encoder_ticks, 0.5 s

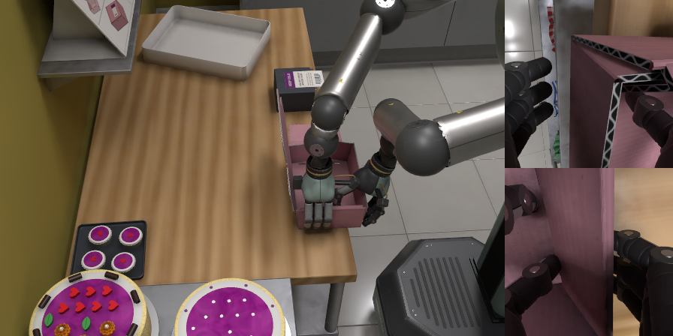R joints 82 -14 -111 50 -62 8 68, 557 136 853, 1 14 -99, 1 99 14, 30, tips 0 -34 144, 23 14 146, 0 14 146, -23 15 146. L joints 82 15 -121 108 -69 -40 4, 460 94 821, 38 10 -92, 93 -3 38, 66, tips 0 43 145, 23 -41 147, 0 -41 147, -23 -41 146. Torso joints 800. Base. Camera 736 1036 1992, -2 -69 -73, -100 5 -2
2976,1894,781,2617,1340,2140,2818,30,0,-34,144,23,14,146,0,14,146,-23,15,146,2977,2224,676,3282,1264,1595,2096,66,0,43,145,23,-41,147,0,-41,147,-23,-41,146,800,0,0,2048

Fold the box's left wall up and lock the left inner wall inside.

2974,1896,782,2619,1342,2139,2819,15,0,-12,139,23,3,142,0,3,142,-23,4,143,2984,2232,683,3288,1256,1617,2092,60,0,36,145,23,-42,147,0,-42,147,-23,-40,146,800,0,0,2048
